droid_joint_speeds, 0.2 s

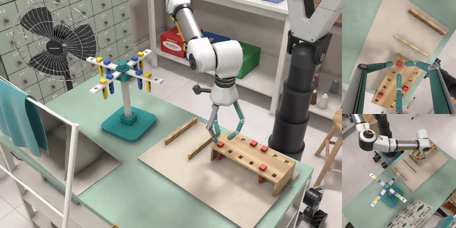R joints 91 18 -108 82 -86 73 58, 520 28 121, -1 0 -100, -100 -9 1, 39, tips 0 -26 200, 22 13 199, -22 13 199. Torso joints 511. Base. Camera 1234 598 907, -52 -60 -61, -74 67 -2

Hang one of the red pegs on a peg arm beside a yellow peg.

[0.00, 0.00, 0.00, 0.00, 0.00, 0.00, 0.00, 0.78, 0.000, 0.000, 0.000, 0.000, 0.000, 0.000, 0.000, 0.000, 0.000, 0.000, 0.000, 0.000, 0.00]
